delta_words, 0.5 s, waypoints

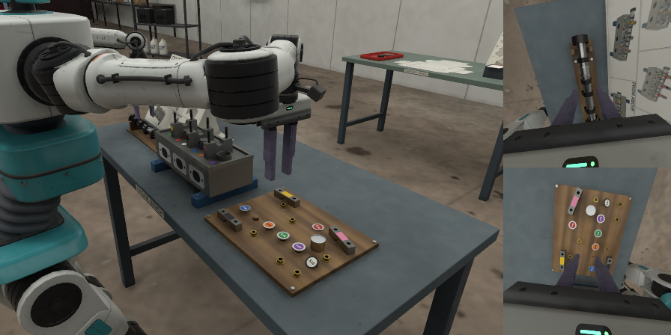R 64 366 751, 0 100 1, -80 0 -60, 38. L -389 419 1329, 0 100 0, 80 0 60, 45. Base. Camera 504, 0 43 90, 100 -1 0

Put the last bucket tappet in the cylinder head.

R right 80 down 67 near 95 tipnear 1 L right 0 B500500500
